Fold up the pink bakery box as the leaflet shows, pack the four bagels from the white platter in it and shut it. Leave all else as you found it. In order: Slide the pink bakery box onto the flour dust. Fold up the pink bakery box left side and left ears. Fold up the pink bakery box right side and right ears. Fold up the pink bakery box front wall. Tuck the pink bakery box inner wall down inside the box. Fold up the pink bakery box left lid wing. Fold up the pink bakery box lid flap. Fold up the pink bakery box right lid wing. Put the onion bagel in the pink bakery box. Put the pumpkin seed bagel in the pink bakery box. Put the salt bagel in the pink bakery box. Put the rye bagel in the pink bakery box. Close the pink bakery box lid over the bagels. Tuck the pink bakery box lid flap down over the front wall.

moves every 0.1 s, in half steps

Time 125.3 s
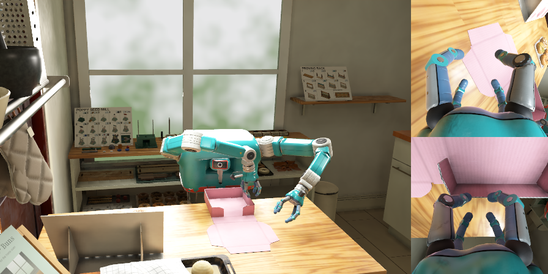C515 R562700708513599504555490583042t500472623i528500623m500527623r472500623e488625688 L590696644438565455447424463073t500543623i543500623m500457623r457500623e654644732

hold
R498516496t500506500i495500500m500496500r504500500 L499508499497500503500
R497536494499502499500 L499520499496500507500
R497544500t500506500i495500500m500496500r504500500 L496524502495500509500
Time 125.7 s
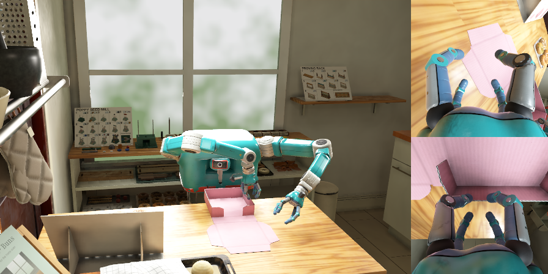C515 R562703708514599503555490583038t500475624i526500623m500526623r473500623e488627688 L590698644437563454448423464073t500543623i543500623m500457623r457500623e654647732

R499542501t500506500i495500500m500496500r504500500 L494522503493500507500
R500536500t500506500i495500500m500496500r504500500 L496522502493502507500
R500528500t500506500i495500500m500496500r504500500 L496522502495502509500
R500514500t500506500i495500500m500496500r505500500 L496522502495500509500
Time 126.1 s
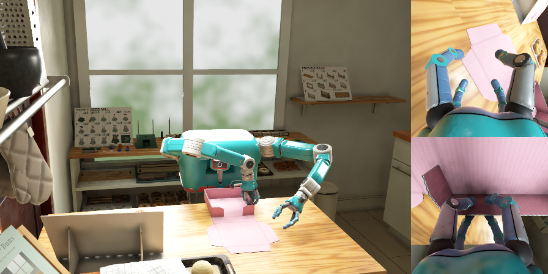C515 R562712708514599503556490582024t500483624i520500623m500521623r478500623e490631687 L589704644433556452454417468073t500543623i543500623m500457623r457500623e655654733

R499504501t500506500i495500500m500496500 L496522502493500507500
Rt500506500i495500500m500496500r505500500 L496522502493500507500
Rt500506500i494500500m500495500r505500500 L496522502496500507500
Rt500506499i494500499m500495500r505500500 L499512501
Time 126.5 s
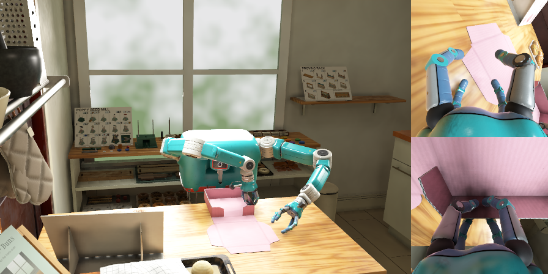C515 R562713708514599503556490582013t500490624i514500624m500517623r483500623e490632687 L588709644430551450459414471073t500543623i543500623m500457623r457500623e656661734

Rt500506499i494500499m500495500r505500500 L499502501499500501500
Rt500506500i494500500m500495500r505500500
Rt500500499m500495500r505500500
Rt500499499i495500500m500500499r500500499
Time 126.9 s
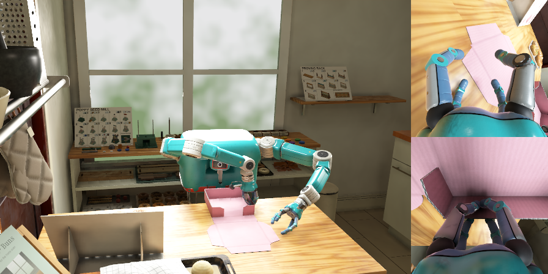C515 R562713708514599502556490582006t500494624i509500624m500513624r487500624e490632687 L588709644429550450459413471073t500543623i543500623m500457623r457500623e656662734

R500496500i493500499m500500499
R500490500t500508497i493500495m500493496r507500496
R500480503t500512495i487500491m500486493r515500493e500484506
R500472503t500514494i486500490m500484492r517500492
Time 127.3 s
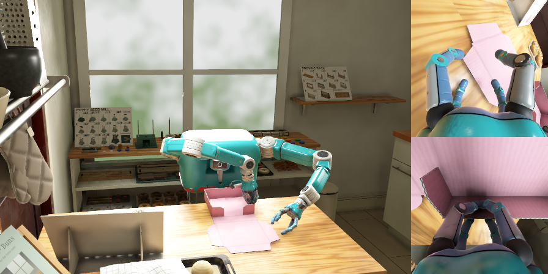C515 R562711708514599503556490582004t500494623i507500623m500512623r488500623e490630687 L588709644429550450459413471073t500543623i543500623m500457623r457500623e656662734

R499470501t500511495i488500493m500488494r512500495 L497496500
R499480501 L481498497
L462500495
R500496503r511500494 L452500494
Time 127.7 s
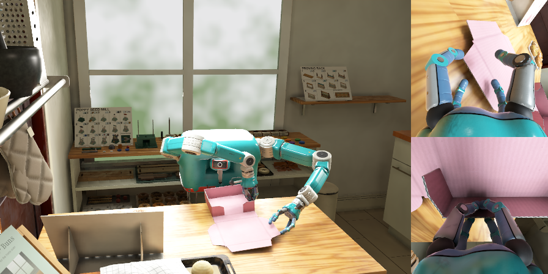C515 R562708708514599502556490582003t500494624i507500623m500511623r489500623e489628688 L585710643429550450459413471073t500543623i543500623m500457623r457500623e654662732

L456498492
L471498496
hold
hold
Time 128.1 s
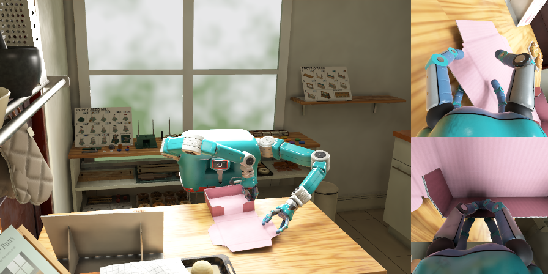C515 R562707708514599502556490582003t500494624i507500623m500511623r489500623e489628688 L578710642429550450459413471073t500543623i543500623m500457623r457500623e652661728

hold
hold
R500508500t500508495i491500495m500492496r508500496
R500516500t500503499i497500499m500497499r503500499
R500512503t500499500i501500500m500501500r499500500
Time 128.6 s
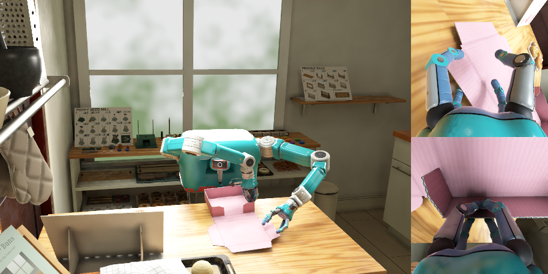C515 R562709708514599502556490582004t500494624i508500623m500511623r489500623e489629687 L578710642429550450459413471073t500543623i543500623m500457623r457500623e652661728

Rt500498500i502500500m500502500r498500500
R499490501t500497499i503500499m500503499r497500499
R499478501t500496499i504500499m500504499r496500499
R499458501t500485499i511500500m500513500r488500500
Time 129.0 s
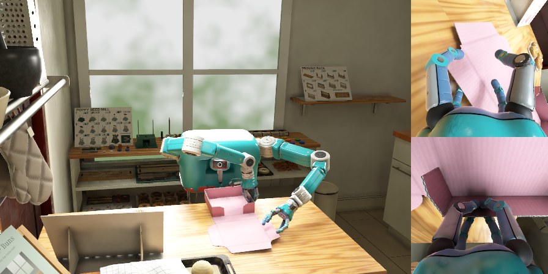C515 R562708708514599502556490582010t500490624i510500623m500514622r486500623e489629687 L578710642429550450459413471074t500543623i543500623m500456623r457500623e652661728

R497442500499504501500t500479499i519500500m500520500r481500500
R484448482502528504500t500475499i525500500m500526500r475500500e479464505
R470466462504552504500t500477499i526500500m500525500r476500500e469466501 Lm500501500
R461484448504568504500t500485500m500515500r485500500
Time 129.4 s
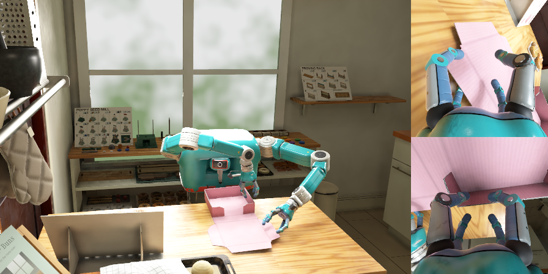C515 R558699704512599501571490570059t500465623i533500623m500537623r464500623e485622688 L578710642429550450459413471074t500543623i543500623m500456623r457500623e652661728

R458494445505574507500m500506500r493500500
R458500445505574507500
R459502447505574507500e473486497
R458502445506574505500e474486498
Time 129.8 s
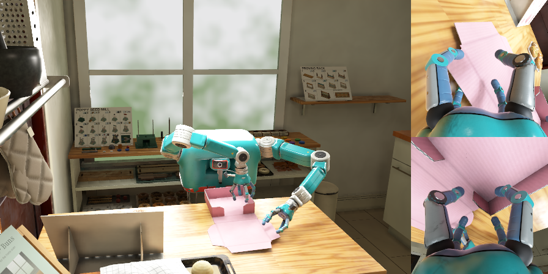C515 R550699693508600499596493527073t500457623i543500623m500544623r457500623e477619687 L578710642429550450459413471074t500543623i543500623m500456623r457500623e652661728

R459500444503574506500e474488498
R459500444503574506500e477492498
R461502442505572507500e481496497
R467518432504564504500e488514489 Lm500502500
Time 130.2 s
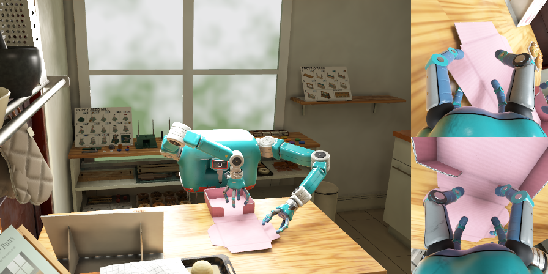C515 R540699679502600499594498465073t500457623i543500623m500544623r457500623e472617686 L578710642429550450459413471074t500543623i543500623m500456623r457500623e652661728

R479538422503552503500e502534483
R495560414503530503500e517558478
R508570420500510503500
R508560453 Lm500501500
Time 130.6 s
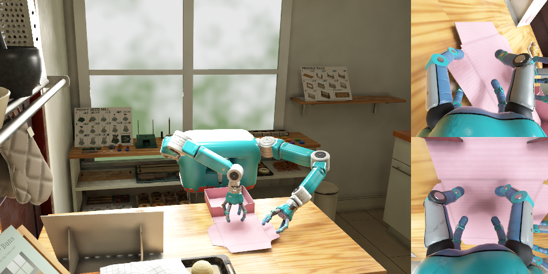C515 R538712661500600501582501443073t500457623i543500623m500544623r457500623e475629682 L578710642429550450459413471073t500543623i543500623m500457623r457500623e652661728

R504542484
R500534500 L500496503
R500530503
R500520503
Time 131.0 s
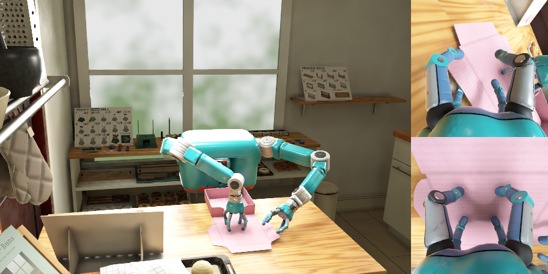C515 R539719659500600500582500443072t500457623i543500623m500543622r457500623e477634681 L578710642429550450459413471075t500543623i543500623m500455624r457500623e652661728

Rm500500501
Ri500500501 Lm500505499
hold
Lm500506498
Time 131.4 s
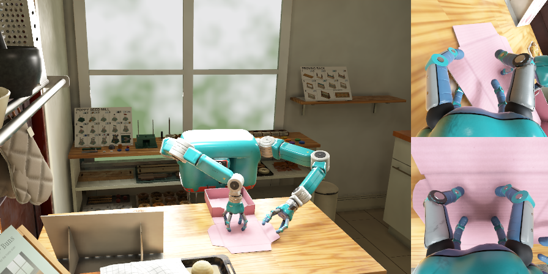C515 R539719659500600499582499443072t500457623i543500622m500543623r457500623e477634681 L578710642429550450459413471076t500543623i543500623m500454624r457500623e652661728

R499514501 Lm500507498
R499518501t500499500r500500501
R499520501m500501501 L500496500m500507498
R499522501 L501492499503498497500m500508498
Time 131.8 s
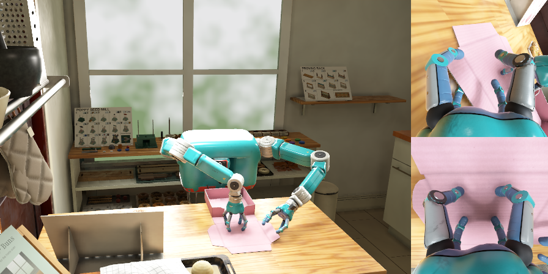C515 R539719659500600499582499443072t500457623i543500622m500543623r457500623e477635681 L578710642429550450459413472076t500543623i543500623m500454623r457500623e652661728

Ri500500502m500501501 L498488496505498494500
L491478492508494491500m500510498
Rm500501501 L483468489509492487500
L473464489512488484500m500515498
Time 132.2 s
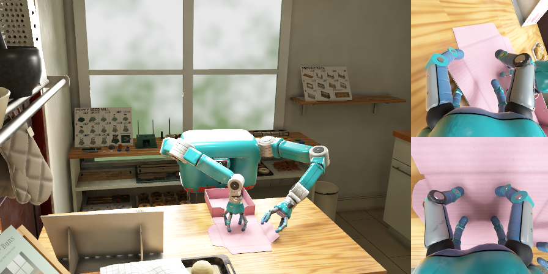C515 R539720659500600500582500443072t500457623i543500623m500543623r457500623e477635681 L576708641435557450454418466082t500543623i543500623m500449623r457500623e648652724

R497520503 L467472489513486485500m500518498
L463480490512486487500m500520498
L458486489512486487500m500522498
L457494488512486490500m500522498
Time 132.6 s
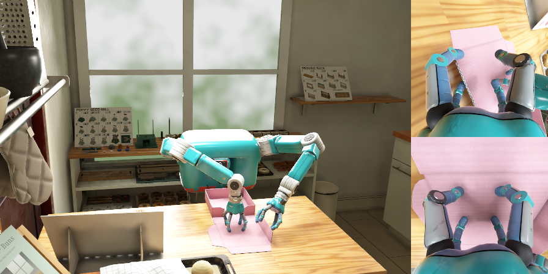C515 R539720659500600500582499443072t500457623i543500623m500543623r457500623e477635681 L570705638447568450450427454080t500543623i543500623m500450622r457500623e635633717

Rm500502500 L457502488512486490500m500523498
Rr500500501 L460514488511488491500m500520498e414462467
L464520489510490492500m500516498
Rm500501500 L477526493508492494500m500509499
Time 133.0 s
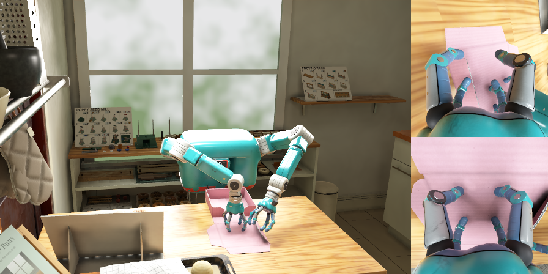C515 R539720659500600499582499443074t500456623i542500623m500544623r456500623e477635681 L562707636456575451449434445061t500543623i543500623m500469621r457500623e619624711

Rm500499500 L486528495507496495500m500502501
Ri502500501r501500501 L491530498506498497500m500495502
Ri503500501 L494528497506500497500m500491503
Rr502500501 L499522499m500487504
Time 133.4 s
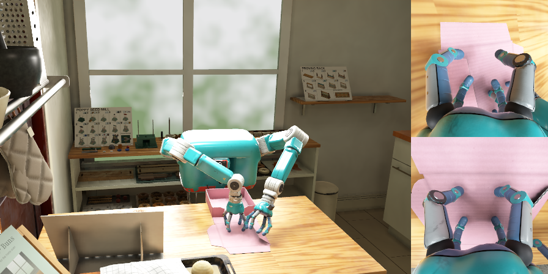C515 R539720659500600499582499443074t500456623i542500623m500544623r456500623e477635681 L560711635459578453448438441056t500543623i543500623m500474620r457500623e614625709

Lm500483504
Ri504500502 Lm500482503
Rt500501501 Lm500481502
Lm500482501
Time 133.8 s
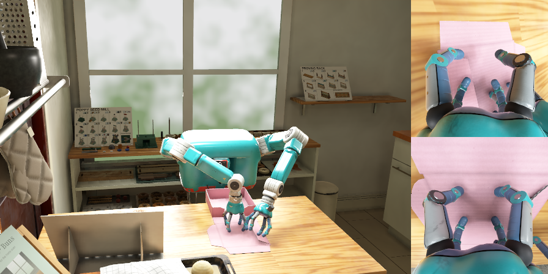C515 R539720659500600499582499443074t500456623i542500623m500544623r456500623e477635681 L560712635459578453448438441066t500543623i543500623m500464623r457500623e613626709

Ri505500501r503500501 Lm500483501
Rt500501500i505500501 Lm500485501
Lm500486500
Ri506500501 Lm500487500
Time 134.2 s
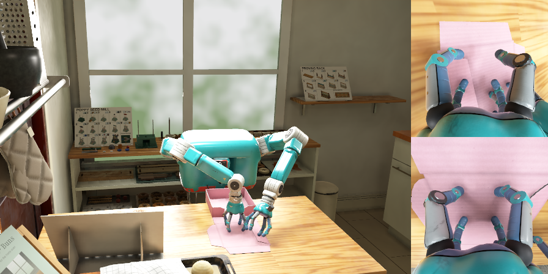C515 R539720659500600499582500443073t500457624i542500623m500543623r456500623e477635681 L559712635459578453448438441073t500543623i543500623m500457623r457500623e613626709

Rt500505500i498500501m500496500r505500501 L501506501
Rt500512500i488500500m500488500r512500500 L500484503497500503500
L499458504495502506500m500488500
Rt500513500m500488500 L507444507493506507500m500492500
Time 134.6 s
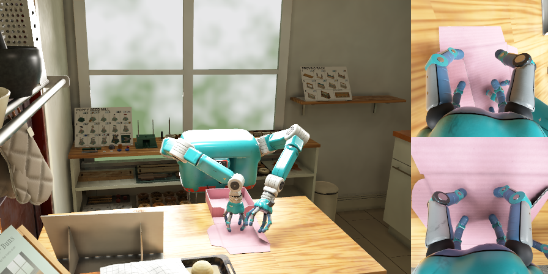C515 R539719659500600499582500443061t500462624i540500624m500536624r458500624e477635681 L559707635458576451449435443081t500543623i543500623m500449623r457500623e615623710

R497512503t500507499i487500499m500494499r512500499 L516442509493508507500m500497500
R496470507t500507499m500495499r511500499e493476505 L523442507493508507500m500502500
R498420514499496499500t500507499i494500500m500496500r506500500e484446512 L528444502492508509500m500505500
R507392531498482496500t500502500i499500500m500499500r502500500e481434518 L541460473492500509500m500509500
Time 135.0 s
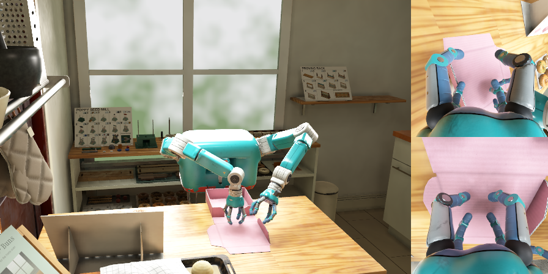C515 R539709661500600500584500445045t500470623i529500623m500529623r470500623e475629682 L565693635450570449450429451082t500543623i543500623m500448623r457500623e627622716

R516404550498466496500t500513496i482500494m500482494r517500494 L557480438492490506500m500509500
R525448561496446496500t500502500i499500500m500499500r502500500 L561494418493486505500m500507500
R533480571494432495500t500509497i487500496m500487496r513500496 L560500417495486506500
R538496580497426494500t500495502i507500503m500508503r494500503e516496506 L549522434495488506500m500502500
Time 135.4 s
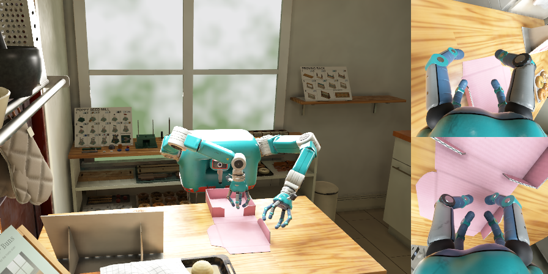C515 R545700675504600498599496485029t500477621i520500621m500520621r479500621e474622685 L577692618452566442458425449074t500543623i543500623m500456623r457500623e630634714

R538498580497424494500i506500502m500506502e520496508 L536544452494490503500
R538498580494424495500 L520534475
R538498580494426495500 L505510494
R536498579495426493500r498500500 L499498501
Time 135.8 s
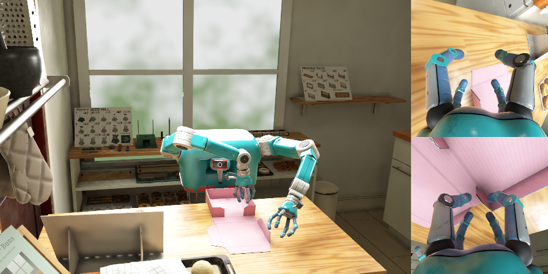C515 R554700692509600498591492541041t500472623i527500623m500527623r473500623e479621686 L581698613454564439461423449074t500543623i543500623m500456623r457500623e630642711

R538498578495424493500e530512506 L499498501
R538498578497426494500e534510510
R536498573497432494500e536512511
R521500546497456497500
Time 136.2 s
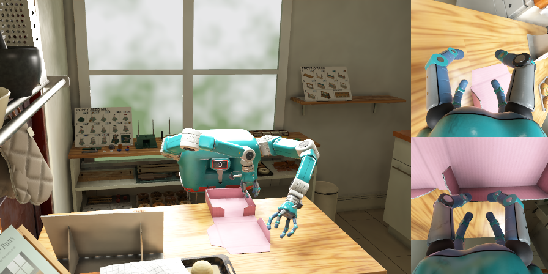C515 R561700707513599502558490581041t500472623i527500623m500527623r472500623e487624688 L581699613454564439461423449074t500543623i543500623m500456623r457500623e629642711

R505498515
hold
hold
R506518500500504500500t500505500i496500500m500495500r504500500 L499506501
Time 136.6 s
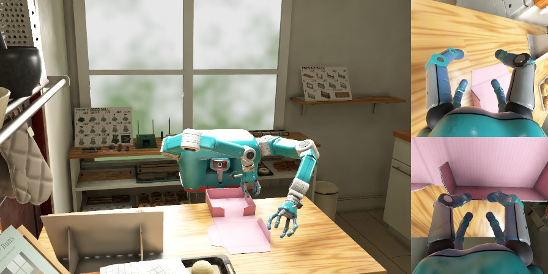C515 R562700708513599502556491582041t500472623i527500623m500527623r472500623e488624689 L581699613454564439461423449074t500543623i543500623m500456623r457500623e629642711

R510538498i495500500r505500500 L497516500
R507546498500504500500t500506500i495500500m500494500r505500500 L496520499
R503540497t500506500i495500500m500494500r505500500 L496518499500502500500
R500536500t500505500i495500500m500494500r505500500 L496518499
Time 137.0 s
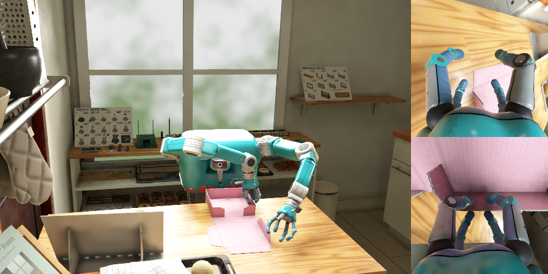C515 R563710707513599502558491581028t500480623i522500623m500521623r478500623e490630688 L580703612453564439460423449074t500543623i543500623m500456623r457500623e629645710

R501528501t500505500i495500500m500494500r505500500 L499518499
R500516503t500505500i494500500m500494500r505500500 L497518500
Rt500505500i494500500m500494500r505500500 L496518499500502500500
Rt500505500i494500500m500494500r505500500 L496518499
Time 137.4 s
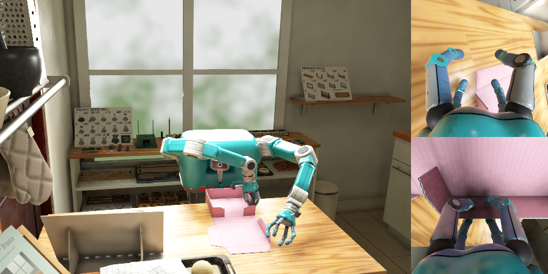C515 R563713707513599502558491581015t500485623i516500624m500514624r483500623e491632687 L579708612453564440460423450074t500543623i543500623m500456623r457500623e628649709

Rt500505500i494500500m500494500r506500500 L497518500
Rt500505500i494500500m500494500r506500500 L499510501
Rt500505500i494500500m500493500r506500500
Rt500506499i494500499m500495499r506500499 L499498501
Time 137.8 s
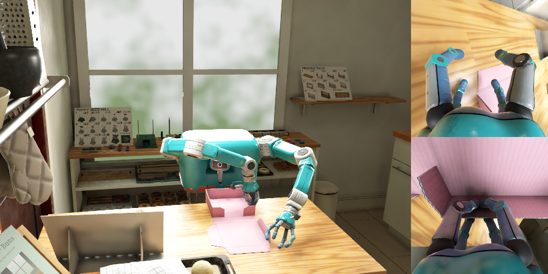C515 R563713707513599502558491581007t500490624i511500624m500510625r488500624e491632687 L579710612453564440460423450074t500543623i543500623m500456623r457500623e628651709

Rt500501499i495500499m500498498r506500499
Rt500504498i494500497m500492496r505500497
R499496501t500508495i489500493m500486492r511500493
R499488501t500512493i483500489m500480489r516500490
R499476501t500512493i483500489m500480488r516500490e496482504
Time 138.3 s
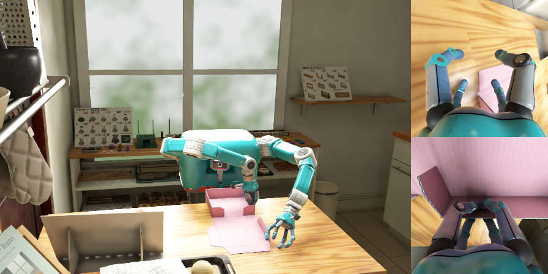C515 R563712707513599502558491581002t500492623i508500623m500508624r491500623e491632687 L579710612453564440460423450074t500543623i543500623m500456623r457500623e627651709

R500466503
R500464503 L499496501
R500476500 L484496499
R500490500 L469498496
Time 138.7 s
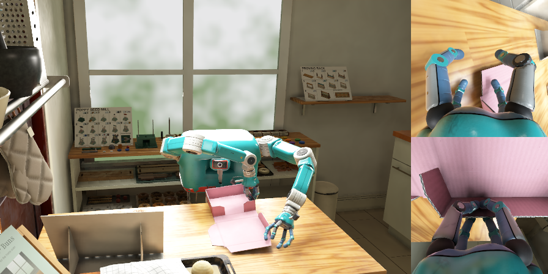C515 R563706707513599502558491581002t500492623i508500623m500508624r492500622e490628688 L577710611452564440460423450074t500543623i543500623m500456623r457500623e627651708

R499496501 L464498495
L464498495
L464498495
L466498496
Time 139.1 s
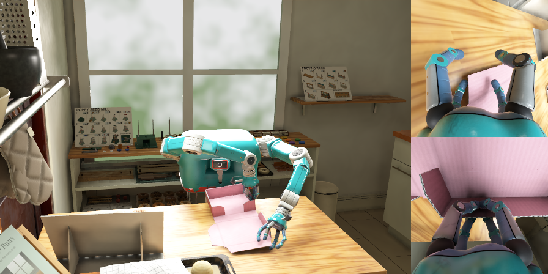C515 R563706707513599502558491581002t500492623i508500623m500508624r492500622e490628688 L570711610452564440460424450074t500543623i543500623m500456623r457500623e621651706

L479498497
L492498500
hold
hold
R500510503t500509495i487500493m500486492r511500494
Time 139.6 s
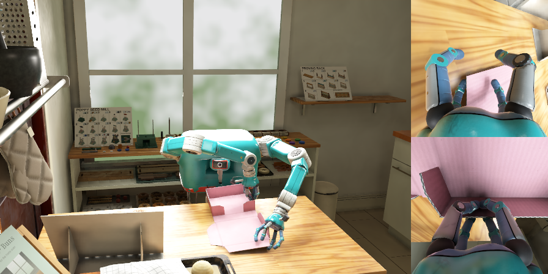C515 R563706707513599502558491581002t500492623i508500623m500508624r492500622e490628688 L567711610452564440460424450074t500543623i543500623m500456623r457500623e619651705

R501520501t500503499i495500498m500495498r504500498
R500516500t500499500i501500500m500501500r499500500
Rt500498500i502500500m500502500r498500500
R499488501t500497499i503500499m500503499r497500499
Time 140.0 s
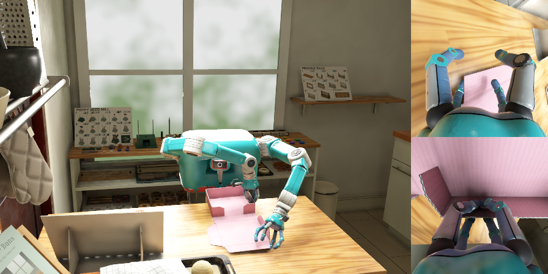C515 R563710707513599502558491581006t500490623i510500624m500510624r490500623e491630688 L567711610452564440460423450074t500543623i543500623m500456623r457500623e619651705

R500474503t500496499i504500499m500504499r496500499
R500458503t500487500i513500500m500514499r487500500
R497448497500504500500t500479500i521500500m500521499r480500501
R483454477501526501500t500475500i526500500m500526500r474500501e477470501
